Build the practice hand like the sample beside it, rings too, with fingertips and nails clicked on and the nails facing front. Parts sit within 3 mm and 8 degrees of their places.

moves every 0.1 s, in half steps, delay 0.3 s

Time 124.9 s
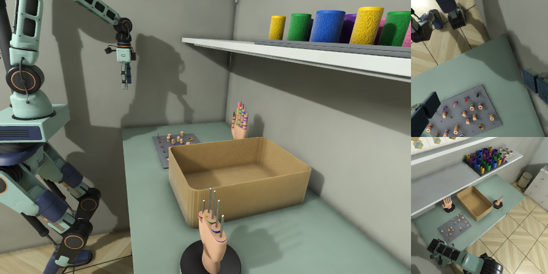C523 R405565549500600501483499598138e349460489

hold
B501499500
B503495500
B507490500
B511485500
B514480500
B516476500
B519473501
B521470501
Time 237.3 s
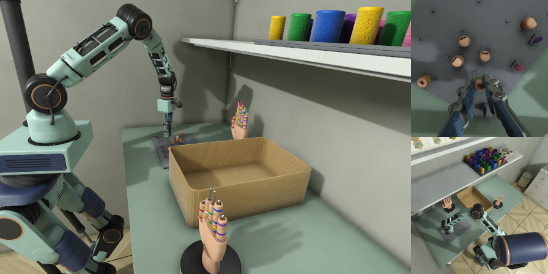C523 R459616532500600501463501407018e440490464

R535442397498516501500
R536446394498518501500
R534450393498518501500
R534454393498518501500
R534456391498518499500
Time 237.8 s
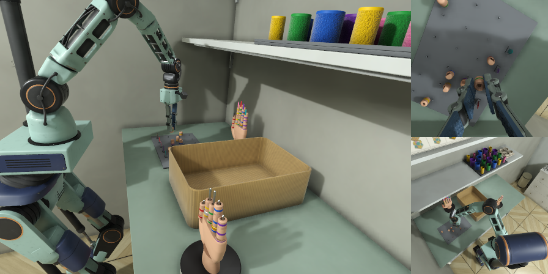C523 R467600509500600501454501411018e435477446

R535458389500518500500e463474445
R535460387499518502500
R535462387498518501500
R533464389498516499500
R534466387498518499500
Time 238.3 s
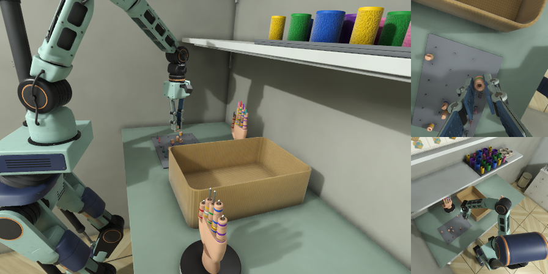C523 R478586476500600501438501421018e422467426

R534470387498518499500
R534472387498518501500
R534472387500518500500
R535474383500518500500
R532476384498516499500
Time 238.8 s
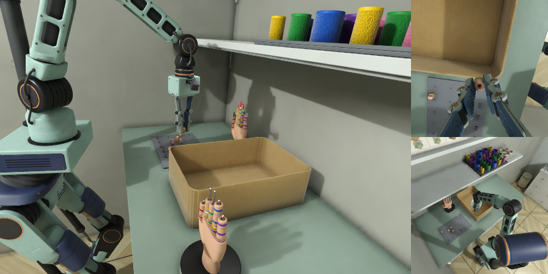C523 R487577445500600501426500433018e415464418

R534480385498516499500
R533480382498518499500
R532482384498518499500
R532484384498518499500
R532488384500518500500
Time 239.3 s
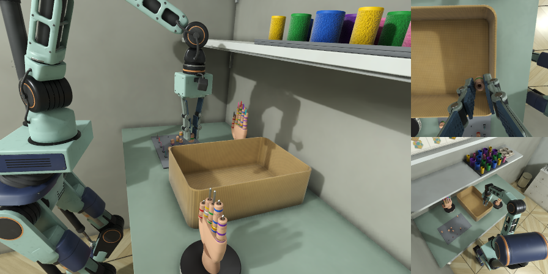C523 R497570413500600501416500446018e416466409

R531490380500518500500
R531492382498514499500
R531494382498512499500
R527500387498510499500
R523506403
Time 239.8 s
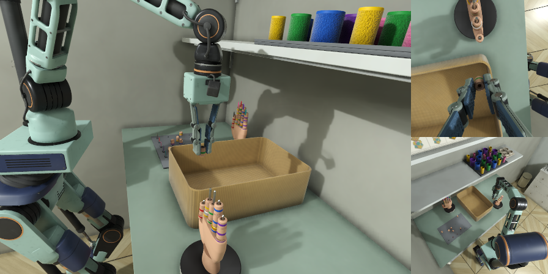C523 R506566380499600501408500461018e424473397

R518512432
R511516459
R505510483
hold
hold
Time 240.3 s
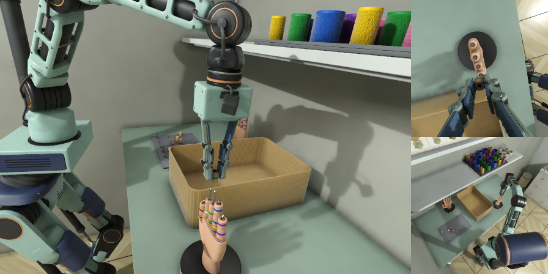C523 R512567355500600501406500466018e432484387

hold
hold
hold
R499508502
R499518504501500498500
R499522502
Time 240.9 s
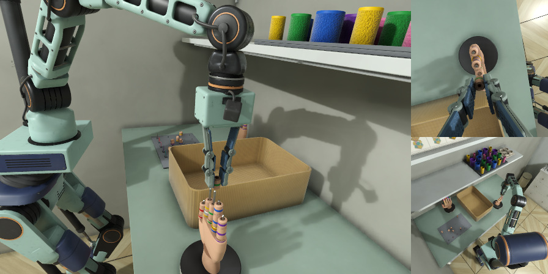C523 R512568354500600500406500466018e432484387

R500522500
R500530500
R502536501
R499530502
R499522502
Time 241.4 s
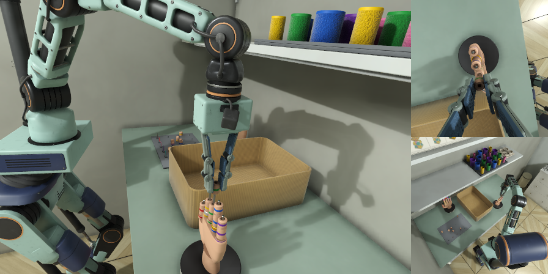C523 R512573354501600500406501466018e432484386

hold
R502504501
hold
hold
R502500501500500500514
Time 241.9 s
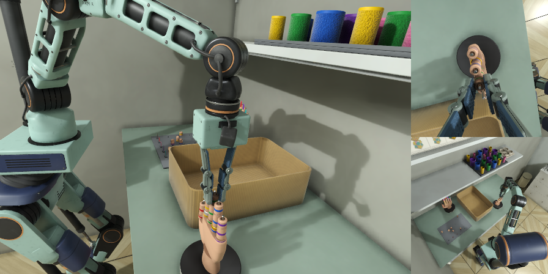C523 R512579354501600500406501466018e433485385

hold
R500500500
R498500499
hold
hold
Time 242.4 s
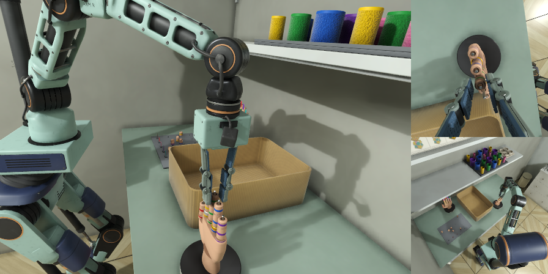C523 R512579354501600500406501466032e433486385

R500480500
R499462502
R496454514
R492458531
R485466566500502500500e472464528
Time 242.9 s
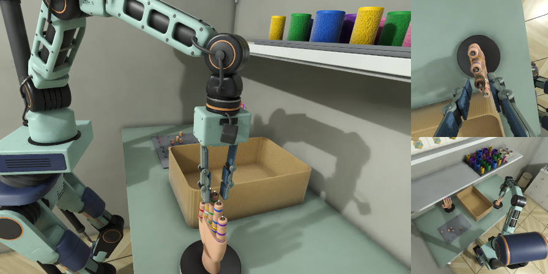C523 R512575354501600500406501466032e432484386

R477478597500504500500
R472490617500508500500
R470500622500512500500
R470506622502514501500
R472510623501516502500
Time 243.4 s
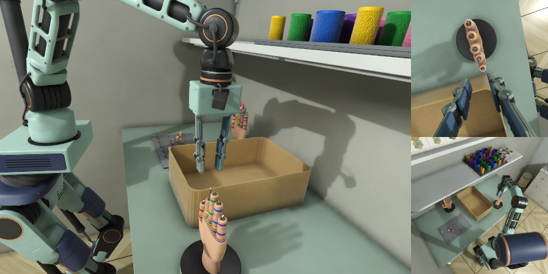C523 R508568371501600500405501468032e426477393

R474514625501516502500
R474518625502516501500
R473518621500518500500
R473520619500518500500
R475522622502516501500
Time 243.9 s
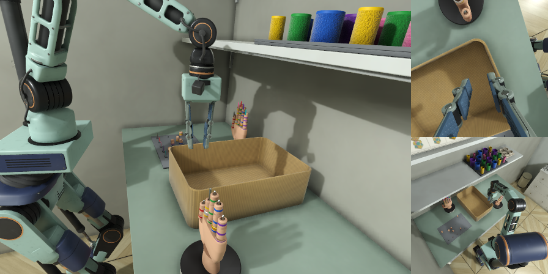C523 R500570405501600500402501482032e419467408

R474524623502516501500
R477524622500518500500
R477526620500518500500
R477528622502516501500
R477530620502516501500
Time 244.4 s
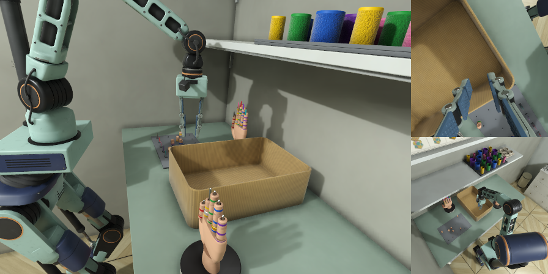C523 R493576439501600500400501498032e417465419

R480530619502518501500
R479532621502518501500
R479534623502516501500
R481534621501516498500
R481534621501518498500
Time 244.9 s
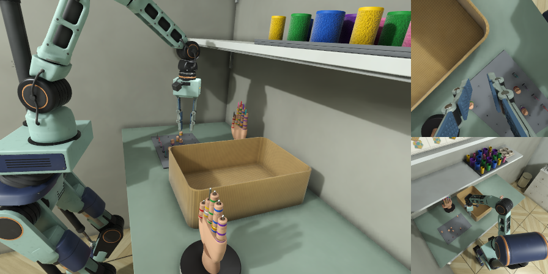C523 R485585476500600500401500516032e425469433

R481536621502518499500
R481538619502518501500
R483540622502516501500
R485540620502516499500
R484542618502516499500
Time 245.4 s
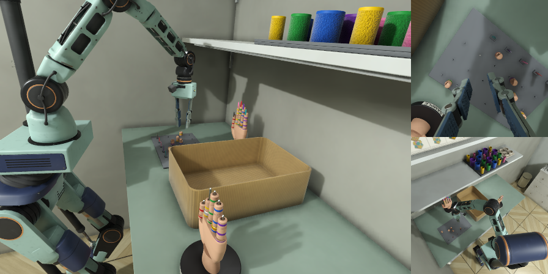C523 R480595509499600499405500532032e434478452

R486546618502516499500
R489548615501512498500
R489550607501508498500
R490550593502504499500
R496542563
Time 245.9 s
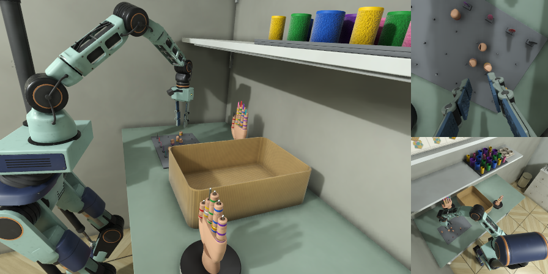C523 R475608542499600499411500546032e438496475

R499534535
R502518515
hold
hold
hold
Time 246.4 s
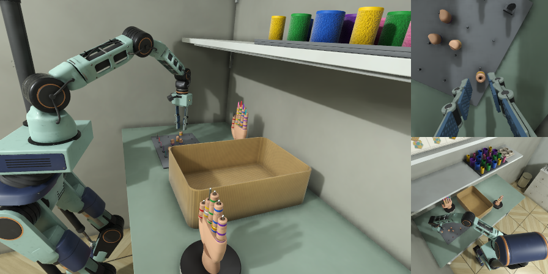C523 R474618557499600499412500547032e438510486

R496516499
R495532497
R495536497
R498530499
R500518500
